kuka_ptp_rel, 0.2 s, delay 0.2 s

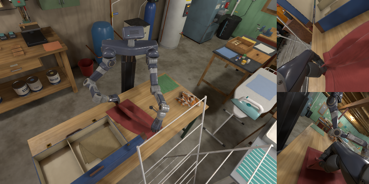R joints 58 51 -69 88 108 -102 -80, 375 -158 116, -13 33 -94, -35 87 35, 0, tips 13 35 124, 21 48 125, 2 51 127, -13 48 122, -28 49 109. L joints 2 59 -4 45 21 -81 -36, 670 154 71, -12 9 -99, -78 61 15, 0, tips 16 -44 124, 17 -60 125, 5 -55 125, -13 -52 121, -27 -53 109. Torso joints 537. Base. Camera 1280 -171 1235, -66 16 -73, 14 99 9

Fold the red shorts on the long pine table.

R: PTP_REL {A1 -0.83, A2 0.45, A3 -0.17, A4 4.01, A5 0.28, A6 1.50, A7 3.97}
L: PTP_REL {A1 0.36, A2 -0.46, A3 0.10, A4 1.17, A5 0.36, A6 -0.50, A7 -0.74}
